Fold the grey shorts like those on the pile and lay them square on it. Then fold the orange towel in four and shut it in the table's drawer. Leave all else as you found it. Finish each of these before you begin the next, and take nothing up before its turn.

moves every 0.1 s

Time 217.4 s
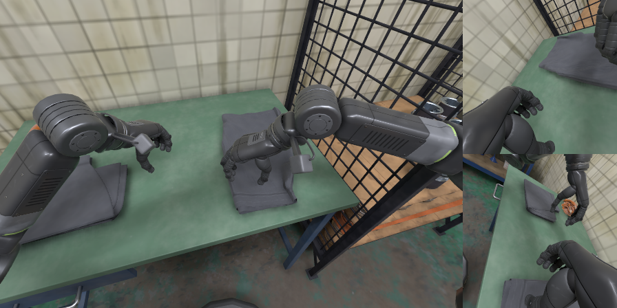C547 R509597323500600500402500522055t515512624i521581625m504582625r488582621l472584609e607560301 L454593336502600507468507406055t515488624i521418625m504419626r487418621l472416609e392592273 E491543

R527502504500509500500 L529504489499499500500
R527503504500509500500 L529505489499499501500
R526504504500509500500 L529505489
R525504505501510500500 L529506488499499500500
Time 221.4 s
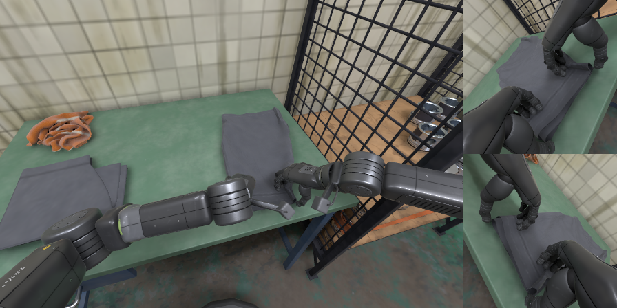C547 R542625329498600503433496574055t515512624i521581625m504582625r488582621l472584609e627564273 L509625322501600503477503403055t515488624i521418625m504419626r487418621l472416609e427599287 E491543

R499504499501500501500 L499504499
hold
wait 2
R499499499
R499500499 L500501499
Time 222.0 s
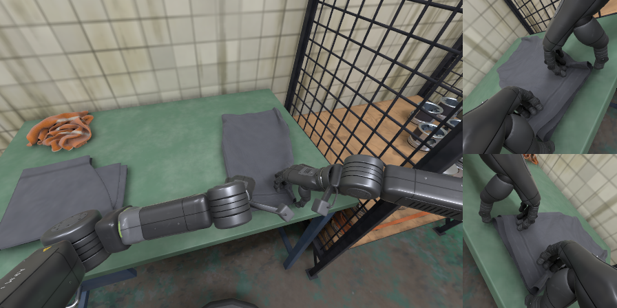C547 R541626329497600504433495574055t515512624i521581625m504582625r488582621l472584609e627564273 L509626322501600504477504403055t515488624i521418625m504419626r487418621l472416609e426600287 E491543

R499502499 L500502499
R499503500 L499503499
R499503500 L499502500
R499502499 L499503500
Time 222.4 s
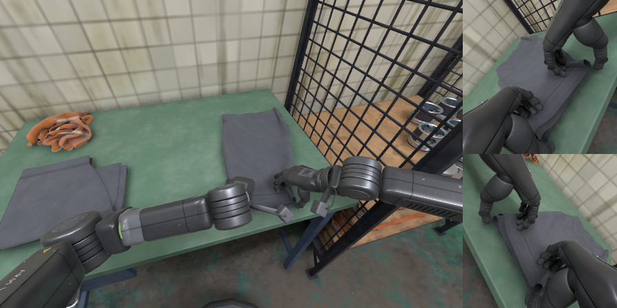C547 R541628329497600504433495574055t515512624i521581625m504582625r488582621l472584609e627564273 L509628322502600504477505403055t515488624i521418625m504419626r487418621l472416609e426601286 E491543

R499502499 L499503500
R499502499 L499503499
R499502500 L499503499m500499500
hold
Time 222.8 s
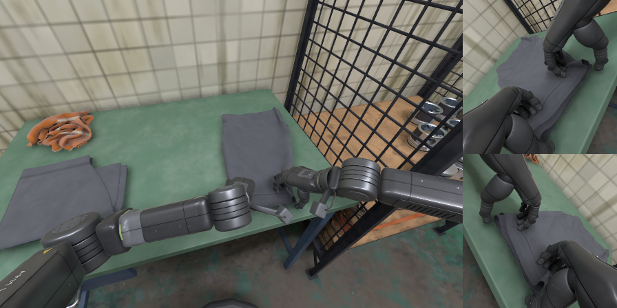C547 R541628330496600504433495574055t515512624i521581625m504582625r488582621l472584609e627565273 L509628323502600505477505403055t515488624i521418625m504419625r487418621l472416609e426601286 E491543

R499501500m500500501
Ri501501501 Lm500499500
hold
Rr499500501 Lt501500500
Lm500499501
Ri500502500
Rr500500499
Rt500503500i500498500m500497500r501497499l501496500 Lt500497500i500503500m500502500r500503500l500502500
Rt500505500i500495500m500495500r501495500l501493500 Lt500495500i500505500m500505500r500505500l500504500
Rt500505500m500495500r500495500 Lr500505500l500504500
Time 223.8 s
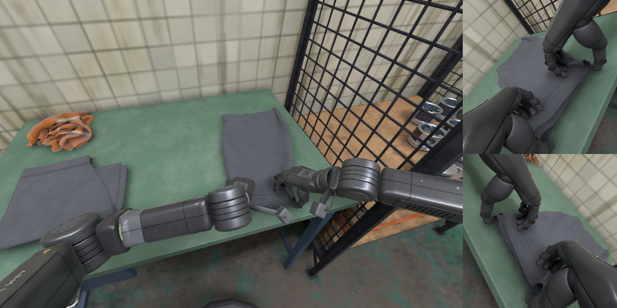C547 R541628330496600504433494574049t515515624i521579626m504579625r488579622l473579609e627565273 L509628323502600505477506403050t515485624i521420625m504421625r487421622l472419609e426601286 E491543

Rt500505500i500495500m500495500r500495500l500494500 Lt500495500i500505500m500505500r500505500l500504500
R500502499t500504500i500494500m500495500r500495500l500494500 Lt500496500i500505500m500505500r500505500l500504500
Rt500504500i500494500m500495500r500495500l500494500 Lt500496500i500505500r500505500l500504500
Rt500504500i500494500m500495500r500495500l500495500 Lt500496500i500505500m500505500r500505500l500504500
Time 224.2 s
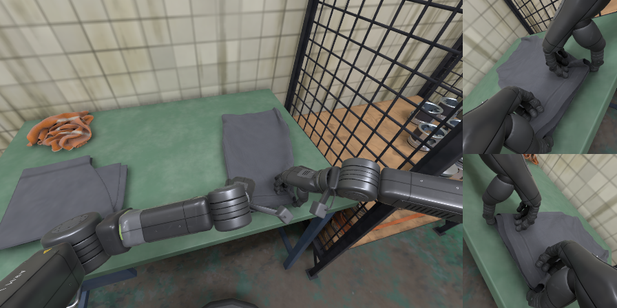C547 R541628330496600504432494574041t515519624i521575626m504575625r487574622l473572609e627565273 L509628323502600505477506403041t515481625i521424626m504425625r487426622l472423609e426601286 E491543

Rt500504500i500493500m500495500r500495500l500495500 Lt500496500i500505500m500505500r500505500l500504500
Rt500504500i500492499m500495500r500495500l500495500 L499503499t500496500i500506500r500505500l500505500
R501503499t500504500i500492499m500494500r500495500l500495500 Lt500496500m500505500r500505500l500505500
Rt500505500i500492499m500494500r500495500l500495500 Lt500495500i499506500m500505500r500505500l500505500
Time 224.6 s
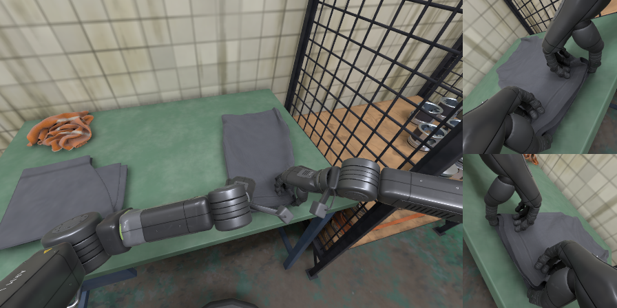C547 R541628330496600505432494573032t515523625i521570626m504571626r487568622l473566609e627565273 L510628323502600505477506403034t516477625i522427626m504429625r487432622l472429609e426601286 E491543

Rt500505500m500494500r500495500l500496500 Li499507500m500505500r500505500l500505500
Rt500505500i500493500m500494500r500495500l500496500 Lt499495500m500505500r500505500l500505500
Rt499505500i499493500m500494500r500494500l500496500 Lt499495500i500508499m500505500r500506500l500506500
Rt499506499i499493499m500499499r500494500l500496500 Lt499495500i500504499m500505500r500506500l500506500
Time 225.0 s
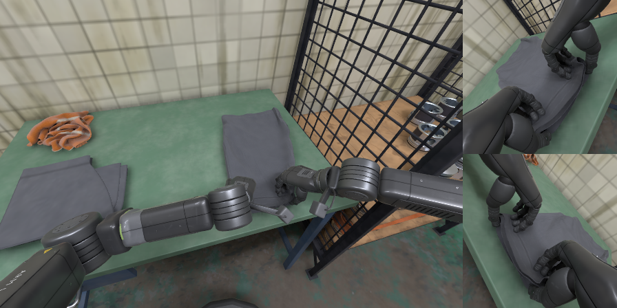C547 R541628330495600505432493573024t515528625i521566627m504567626r487562622l472561609e627565273 L510628323502600506477506403026t515472625i522430626m504432626r487437622l472436609e426601286 E491543

R502503498t499506500i499497499r500494500l500496500 Lt500495500m500506500r500506500l500506500
Rt500505500r500494500l500496500 Lt500494499m500506499r500506500l501506500
Rt500505500r500494500l500496500 L497503498t500494499m500501499r500507499l501506500
Rt500506500r500494499l500496500 Lt500494500r500507499l500506500
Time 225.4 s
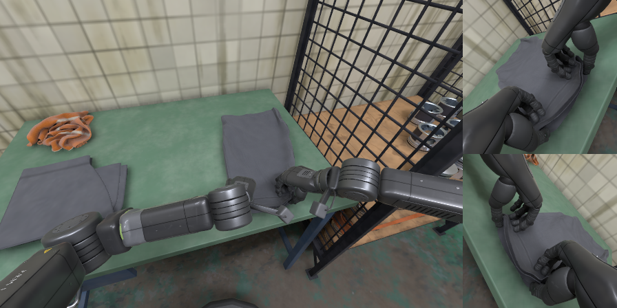C547 R541628330496600504432494573020t515533625i521567626m504568625r487556622l472556609e627565273 L510628323502600505477506403019t515467624i522431626m504434625r487443622l473443610e426601286 E491543

Rt500506499r500493499l500496500 Lr500507499l500506500
Rt500506499r500493499l500495500 Lt500495500i499501500r501507499l500506500
Rt500506499l500495500 L497504499t499493499r501505499l500505500
Rr501495500 Lt499493499m500499500r501502499
